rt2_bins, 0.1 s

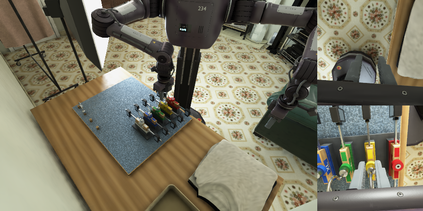R 339 -91 891, -1 -1 -100, -85 53 0, 17. L 427 432 927, 0 0 -100, 85 -53 0, 29. Base. Camera 1007 43 1542, -67 -16 -73, -24 97 0

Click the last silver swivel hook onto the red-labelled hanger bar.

0 130 112 130 128 128 128 205 128 128 128 128 128 128 188 128 128 128
